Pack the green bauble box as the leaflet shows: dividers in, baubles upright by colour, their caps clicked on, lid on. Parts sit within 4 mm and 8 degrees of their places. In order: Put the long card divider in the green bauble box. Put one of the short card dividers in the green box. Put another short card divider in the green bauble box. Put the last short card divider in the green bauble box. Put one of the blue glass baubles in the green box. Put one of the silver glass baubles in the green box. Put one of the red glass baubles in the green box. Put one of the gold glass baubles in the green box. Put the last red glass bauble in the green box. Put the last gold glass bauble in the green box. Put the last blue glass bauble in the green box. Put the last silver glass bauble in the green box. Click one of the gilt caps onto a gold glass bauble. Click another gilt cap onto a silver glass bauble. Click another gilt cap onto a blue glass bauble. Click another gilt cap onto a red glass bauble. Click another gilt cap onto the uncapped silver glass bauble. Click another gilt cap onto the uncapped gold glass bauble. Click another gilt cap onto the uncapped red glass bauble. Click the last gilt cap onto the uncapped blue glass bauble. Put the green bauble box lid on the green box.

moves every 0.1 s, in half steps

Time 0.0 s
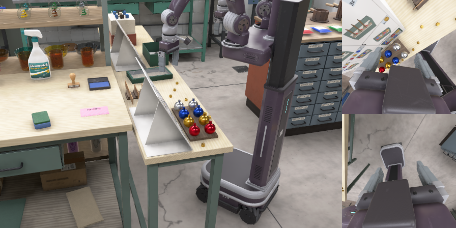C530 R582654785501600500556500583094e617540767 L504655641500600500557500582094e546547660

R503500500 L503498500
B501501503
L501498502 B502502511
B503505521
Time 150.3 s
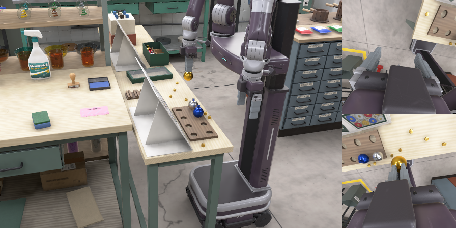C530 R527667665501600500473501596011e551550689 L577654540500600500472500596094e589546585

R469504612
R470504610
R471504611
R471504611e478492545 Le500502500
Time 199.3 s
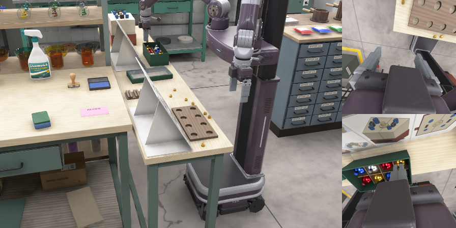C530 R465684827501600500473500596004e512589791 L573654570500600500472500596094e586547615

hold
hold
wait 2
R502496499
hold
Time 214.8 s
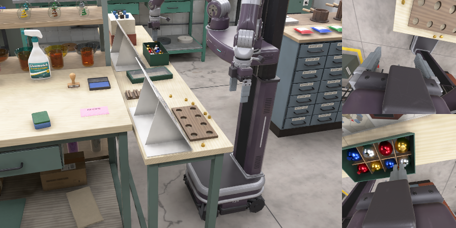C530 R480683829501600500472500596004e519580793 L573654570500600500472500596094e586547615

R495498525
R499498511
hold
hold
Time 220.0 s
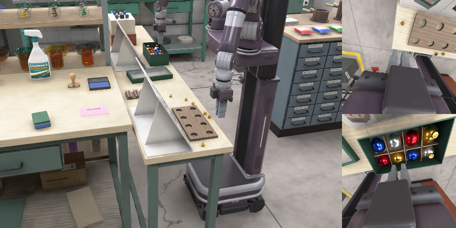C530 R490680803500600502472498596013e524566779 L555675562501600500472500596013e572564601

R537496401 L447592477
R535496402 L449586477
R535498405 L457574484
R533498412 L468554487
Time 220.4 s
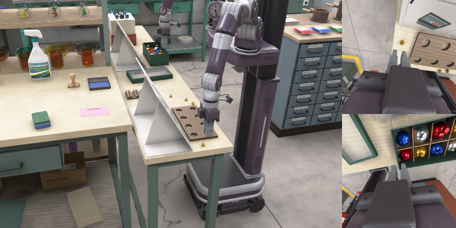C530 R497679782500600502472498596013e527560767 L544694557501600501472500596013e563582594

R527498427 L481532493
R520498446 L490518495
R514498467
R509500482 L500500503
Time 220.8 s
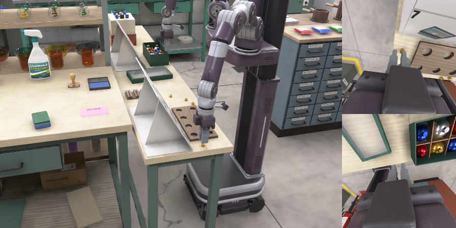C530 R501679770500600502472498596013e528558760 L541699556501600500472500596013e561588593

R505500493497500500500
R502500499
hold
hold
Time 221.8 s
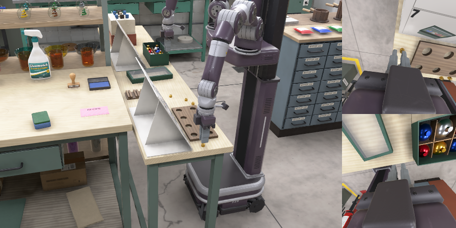C530 R502679769501600501472499596013e528558760 L541699556500600500472500596013e561587593

hold
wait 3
L489512509
L482526516
L486526512
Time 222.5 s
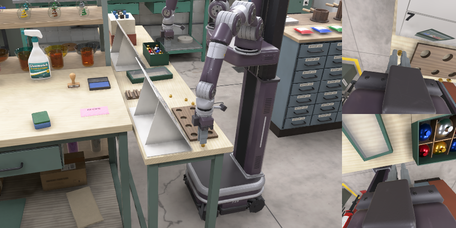C530 R502679769500600501472499596013e528558760 L539702558500600500472500596013e560590593

L497520505
L501514502
L504510502
hold
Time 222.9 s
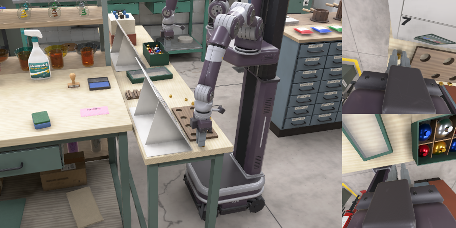C530 R502679769500600501472500596013e528558760 L538705558500600499472501596013e559592593

hold
hold
hold
L505502503
L508496504
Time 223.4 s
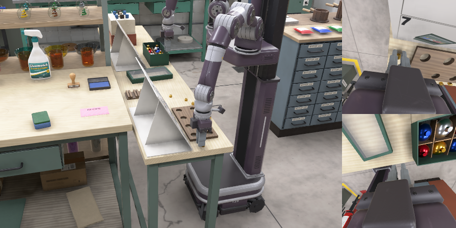C530 R502679769501600501472499596013e528558760 L538705558500600499472501596012e559592593

L508496504
L504498502
hold
hold
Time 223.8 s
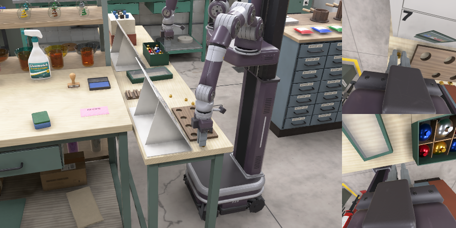C530 R502679769500600501472499596013e528558760 L539705558500600500472500596013e559591593

hold
L503498500500498500487
hold
L501498502
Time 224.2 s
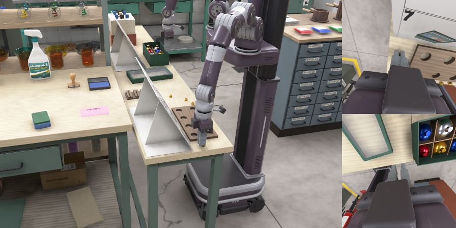C530 R502679769500600501472499596013e528558760 L539705558500600500472500596004e559591593

hold
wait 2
L501476502
L501450502
L501424502
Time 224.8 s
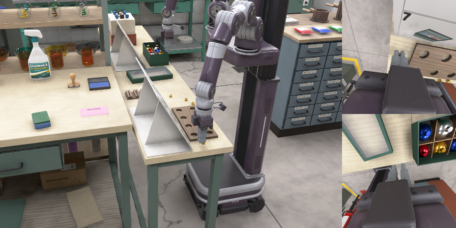C530 R502679769501600501472499596013e528558760 L539700558500600499472501596004e560587594

L501412502
L501420502
L501438502
L501460502
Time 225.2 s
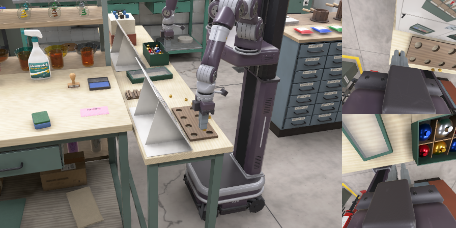C530 R502679769501600501472499596013e528558760 L539684558500600499472501596004e562575598

L501476502
hold
hold
L503498500
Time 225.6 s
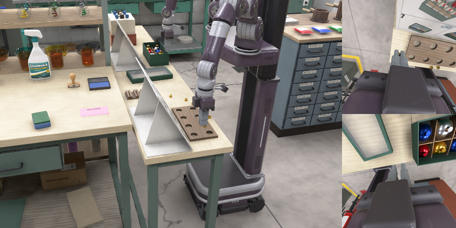C530 R502679769501600501472499596013e528558760 L539681559500600500472500596004e563573599

hold
hold
B500495500
B499486500
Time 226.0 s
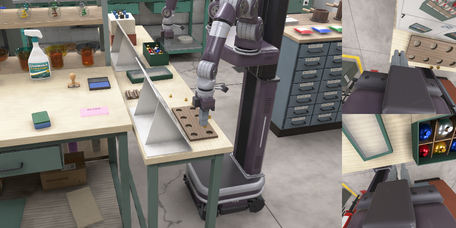C530 R502679769500600501472499596013e528558761 L539681559500600500472500596004e563573599

L500496506 B498476500
R501502510 B498467500
B498457501
B497449501
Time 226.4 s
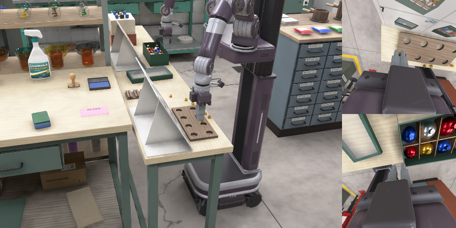C530 R499679782500600501472499596013e525558774 L536681572500600500471500596004e560573613

B497443501
B496439500
B496435500
B496433501
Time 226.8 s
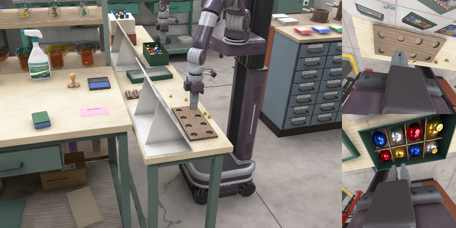C530 R493679808500600501472499596013e519558800 L531681598500600500471500596004e554573638

B496431501
B496432500
B496434500
B496438501
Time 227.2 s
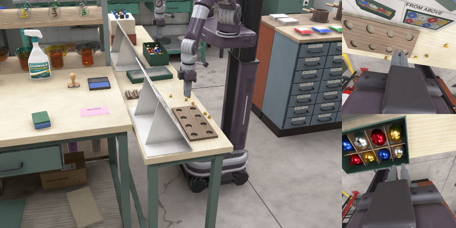C530 R486679837501600501472500596013e513558828 L525681627500600500471500596004e548573667

B497444501
B497450501
B498458500
B498467500
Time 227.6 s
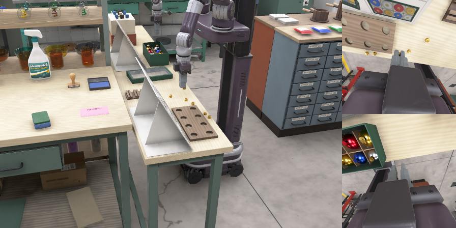C530 R481679858501600500472500596013e508558849 L520680648500600499471501596004e544573688

B499477500
B499486500
hold
hold
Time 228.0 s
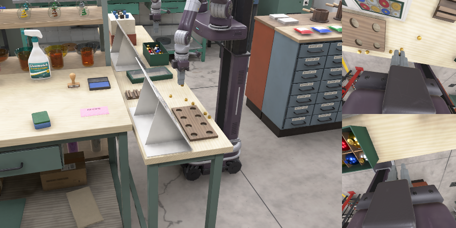C530 R480679865501600500472500596013e507558856 L519681655500600499471501596004e542573695

hold
hold
hold
L498476513
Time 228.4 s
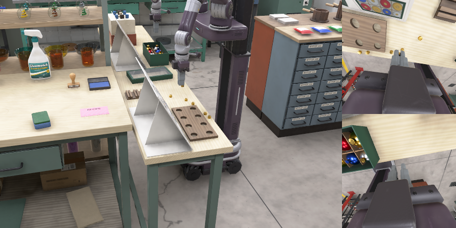C530 R480679864500600501472499596013e507558856 L519681654500600500471500596004e542573695

L494460524
L486468554
L475486584
L467498601
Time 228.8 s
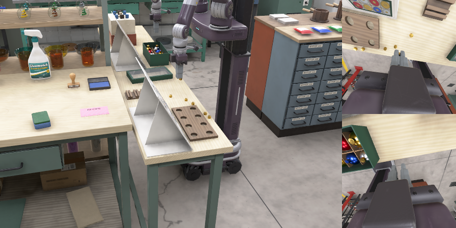C530 R480679864500600501472499596013e507558856 L515675665500600499471501596004e541565702

L466502605
L467502604
L469504605
L469504605
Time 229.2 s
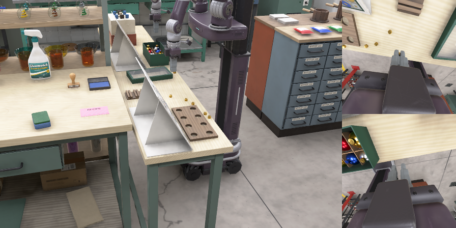C530 R480679864501600501472499596013e507558856 L508676687501600499471501596004e535561714

L467504604
L467504604
L469506605
L469506605
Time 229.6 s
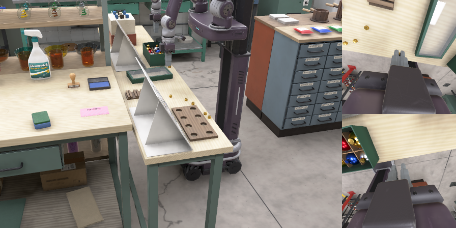C530 R480679864501600501472499596013e507558856 L501678709501600499471501596004e529559726

L467504607
L467504604503502500500
L467506604
L466506605
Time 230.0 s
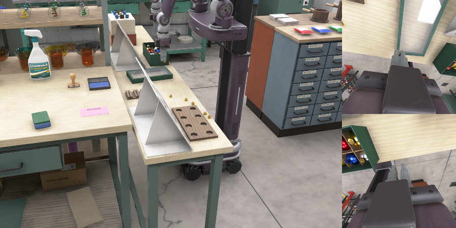C530 R480679864500600501472499596013e507558856 L494679732501600499472501596004e524560739

L466506605501500502500
L467506604
L469506605
L467504604
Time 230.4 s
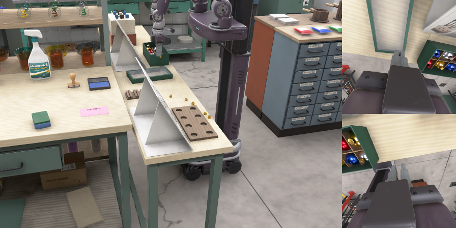C530 R480679864500600501472499596013e507558856 L487680754501600498472502596004e519562754

L467504604
L469506602
L469506597
L473504583
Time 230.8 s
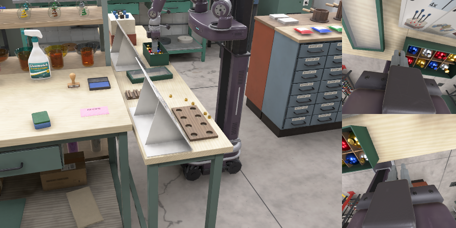C530 R480679865500600501472499596013e507558856 L480681776501600499472502596004e517566767

L479502562
L488502539
L494500521
L499500508
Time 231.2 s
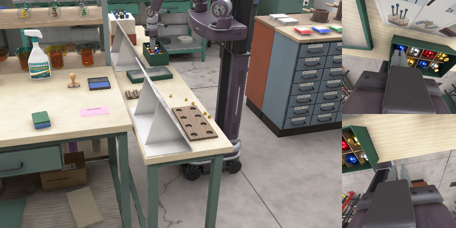C530 R480679865501600501472500596013e507558856 L477682786501600499472501596004e516569773

hold
hold
L502498499
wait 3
L502498496
hold
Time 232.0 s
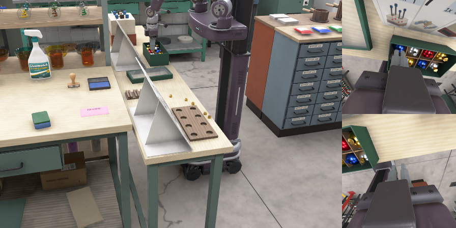C530 R480679865501600501472500596013e507558856 L477682786500600500472500596004e515569773

hold
hold
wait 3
L500506503500502500500
L500512506
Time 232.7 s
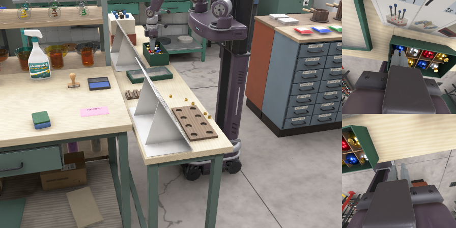C530 R480679864501600501472500596013e507558856 L477683786501600500472501596004e515570773

L502516506
L507520502
L508522501
L504520499
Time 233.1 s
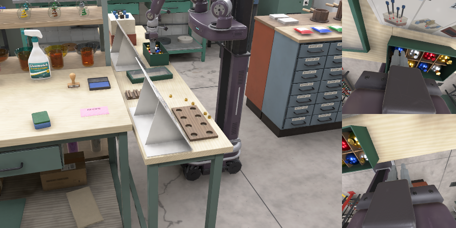C530 R480679865501600501472500596013e507558856 L477688787501600500472501596004e514573774

L503514497
hold
L503498500
hold
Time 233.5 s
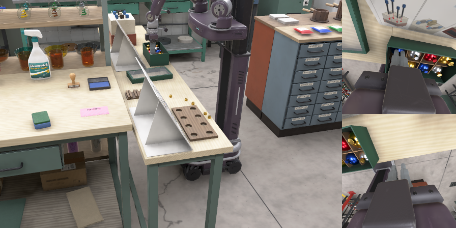C530 R480679865501600501472500596013e507558856 L477689787501600500472500596004e513574774

hold
hold
L503502497
L502504496
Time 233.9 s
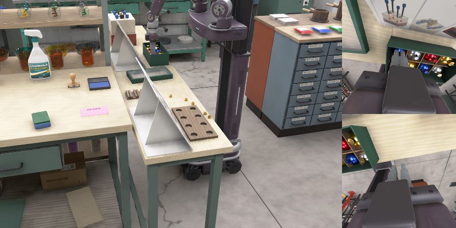C530 R480679865501600501472500596013e507558856 L478690787501600500473501596004e513574774

L502508496
L502510499
L504512499
L503516497
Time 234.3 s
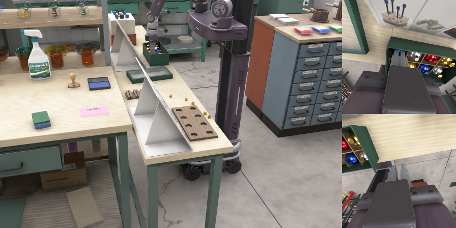C530 R480679865500600501472500596013e507558856 L477690787500600500473500596004e513575774

L503516497
hold
L503506497
L503500497500500500510
L503498497500500500509
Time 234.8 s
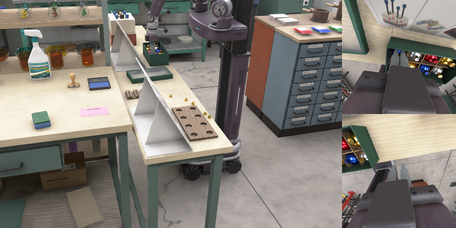C530 R480679865501600501472500596013e507558856 L477690787501600500473501596015e513575774

hold
hold
hold
hold
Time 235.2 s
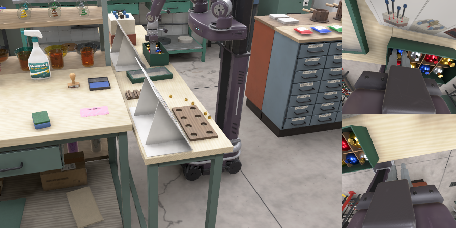C530 R480679865500600501472500596013e507558856 L478690787501600500473501596013e513575774

hold
hold
R502490499 L502480499
R500482500 L505462496
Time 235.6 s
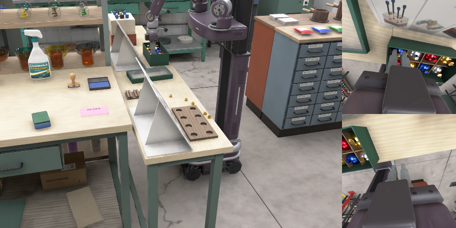C530 R480678865501600501472500596013e507557856 L477688787500600500473500596013e513574774

R488476513 L515448474
R475478526 L526446447
R467498533 L535464421
R469520531 L544486403
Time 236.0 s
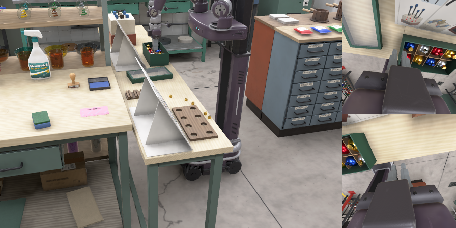C530 R474677870501600500472500596013e506557858 L483679774500600500473500596013e518564767

R477522522 L548500396
R489512512 L550506395
R498502504 L551508394
L551510394
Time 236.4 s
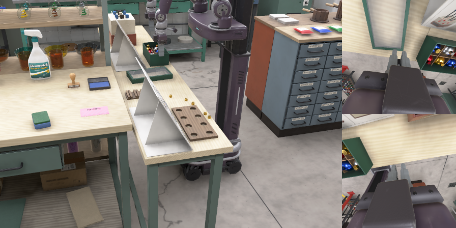C530 R472679873501600500472500596013e503560861 L492681752500600500473500596013e521561753

L550510395
L550512395
L550512395
L550512395
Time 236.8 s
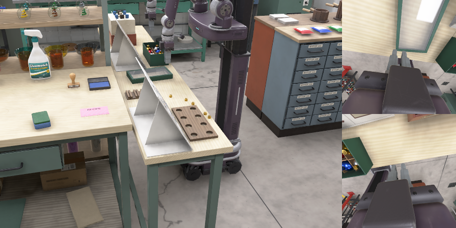C530 R472679873501600500472500596013e503560860 L502683729500600501473500596013e524561738

L550510395
L550512395
L548512396
L548510396
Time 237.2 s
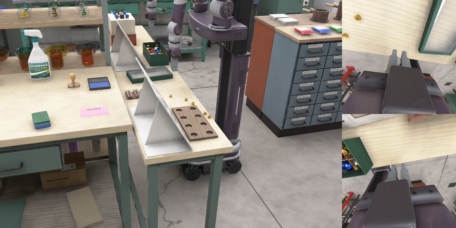C530 R472679873501600501472500596013e503560860 L512686707500600500473500596013e530563722

L550512395
L550512395
L550512395
L550512395
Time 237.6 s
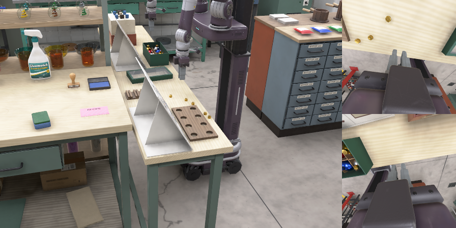C530 R472679873501600501472500596013e503560860 L522689685500600500473500596013e538567707

L548512396
L548512396
L550512395500500500500
L548512396
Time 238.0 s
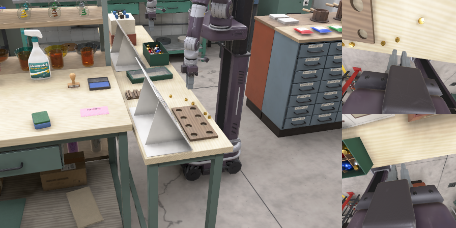C530 R472679873501600501472500596013e503560860 L532691662500600501473499596013e546574695

L549512393497500500500
L548512396
L548512396
R501500502 L548512399
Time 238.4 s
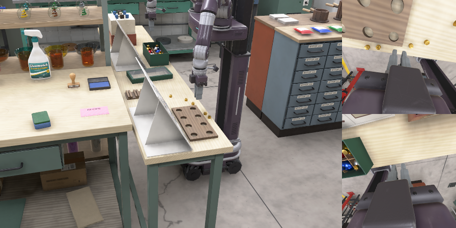C530 R472679873501600501472500596013e503560860 L541694640500600501473499596013e554584684

L548512399
L547510400
L540508414
L531508434
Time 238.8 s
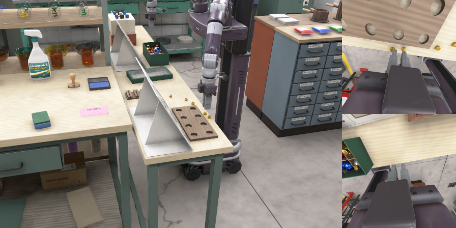C530 R472679872500600501472499596013e503560860 L550696620500600501473499596013e560599677

L522506458
L513502478
L506498492
hold
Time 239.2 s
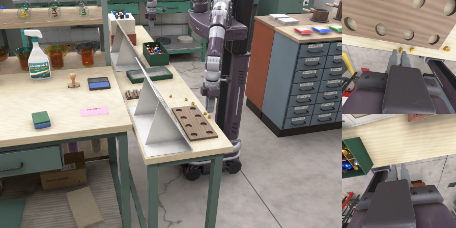C530 R472679872500600501472499596013e503560860 L552697616500600500473500596013e562606675

hold
hold
L501498502
hold
L500498503
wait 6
L503496503500492500500
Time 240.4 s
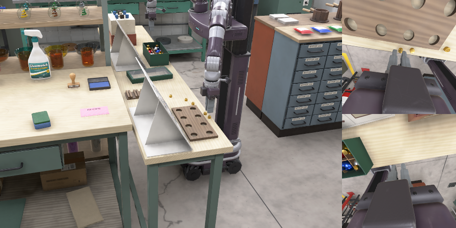C530 R472679872500600501472499596013e503560860 L552697616500600500473500596013e562606675

L503496503500484500500
L503498503500476500500
L500498503500468500500
L500498503500464500500
